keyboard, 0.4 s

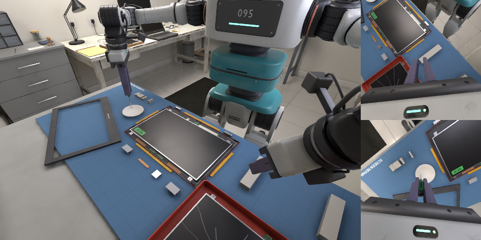R -216 341 640, 0 100 0, 11 0 -99, 13. L 166 324 250, -14 87 48, 96 0 28, 16. Base. Camera 443, -1 61 79, 100 2 0

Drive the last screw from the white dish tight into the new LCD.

R> r26 x13
